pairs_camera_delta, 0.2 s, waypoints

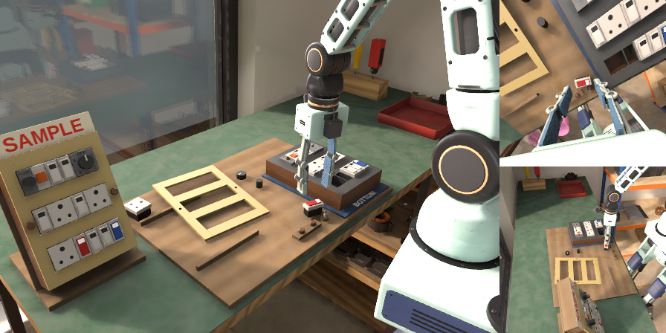R 147 33 994, -2 87 49, 89 -21 41, 54. Base. Camera 611, 2 -87 -49

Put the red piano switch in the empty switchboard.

position x=-1 y=+33 z=+19 grip=-1 | base forward=+0 left=+0 turn_left=+0.0
